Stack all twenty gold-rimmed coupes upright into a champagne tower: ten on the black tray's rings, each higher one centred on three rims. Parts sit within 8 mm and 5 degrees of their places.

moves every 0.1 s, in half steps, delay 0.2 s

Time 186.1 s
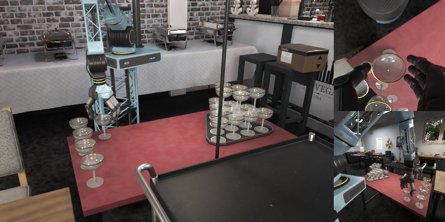C523 R414641570500600500598500482102t500437676i530554678m500563678r470554678e402469622

Rt500509500i500494500m500494500r500494500
hold
Rt500509500i500494500m500494500r500494500
Rt500509500i500495500m500494500r500495500
Rt500508500i500495500m500494500r500495500
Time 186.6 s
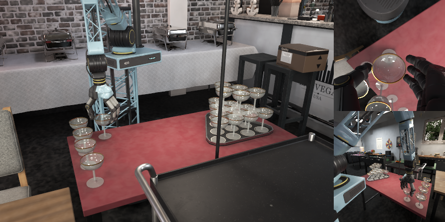C523 R414641570500600500598500482093t500443676i530550678m500559678r470551678e402469622

Rt500509500i500495500m500494500r500495500
Rt500509499i500496500m500494500r500495500
Ri500496500r500495500
Rt500509499i500496500
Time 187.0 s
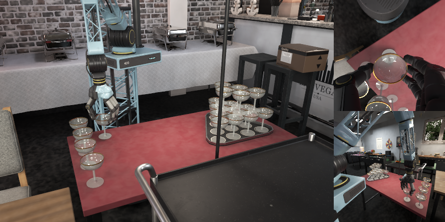C523 R414641570500600500598500482082t500449676i530544678m500554678r470546678e402469622

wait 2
R502488500
R504472500
R514454501500502500500
R532444500500504500500
R564450499500510500500
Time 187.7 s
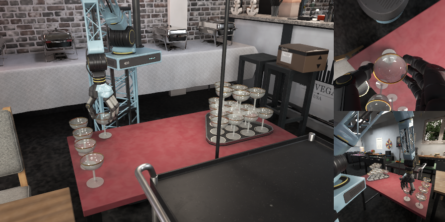C523 R414639570500600500598500482081t500450676i530543678m500554678r470546679e402467623

R592460497500514500500
R610470498500516500500
R616474496500516500500
R616476498500516500500
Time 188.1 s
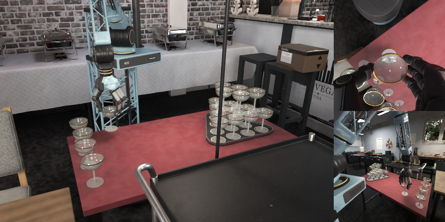C523 R425629570500600500597500476081t500450676i530543678m500554678r470546679e410461629

R616476496500516500500
R616476498500516500500
R618476498502516498500
R618476496500516498500
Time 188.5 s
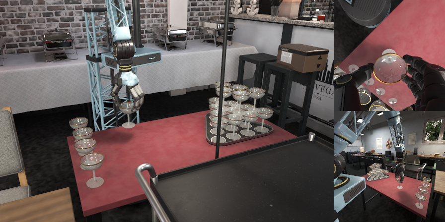C523 R449624569499600499594500465081t500450676i530543678m500554678r470546679e425459630

R616476498500516498500
R616476498500516500500
R618476498500514500500
R618478496500514498500
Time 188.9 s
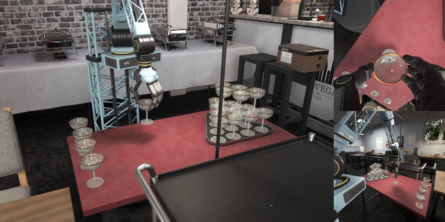C523 R473620569500600500589500454081t500450676i530543678m500554678r470546679e438459631

R616476496500516498500
R614476496500516498500
R616476498500516500500
R618478498498516500500
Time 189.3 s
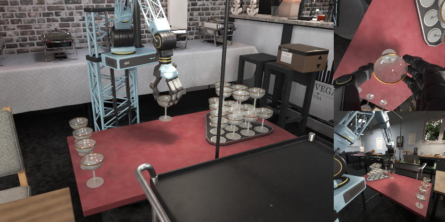C523 R497615568500600500583500445081t500450676i530543678m500554678r470546679e450461632

R618476498498516500500
R616476498498516498500
R616476496500516498500e554526497
R616476498500516498500e556532495
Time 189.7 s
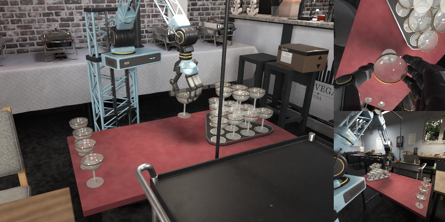C523 R520611568499600500576500436081t500450676i530543678m500554678r470546679e463465633

R616478496500516500500e560534497
R610480498498516500500
R604480498498514498500
R588488499498510498500
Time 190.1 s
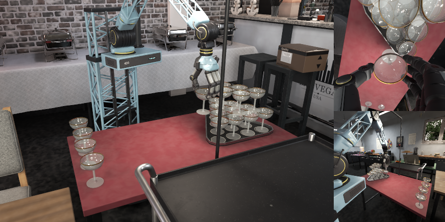C523 R544606567500600500568501427081t500450676i530543678m500554678r470546679e475471633

R570496498500506498500
R546508499
R524514499
R508514500
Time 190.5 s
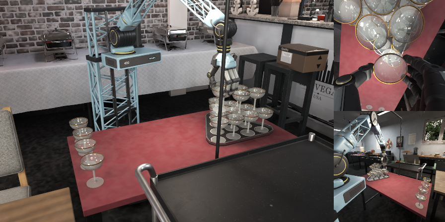C523 R563603567500600500562500422081t500450676i530543678m500554678r470546679e486478633

R502510500
R500506500
hold
hold
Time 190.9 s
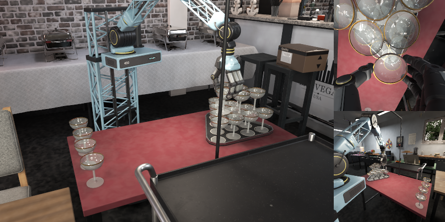C523 R566606567500600500562500422081t500450676i530543678m500554678r470546679e488481632

hold
hold
R500502502496500500500
R502506502494502500500
R504512504
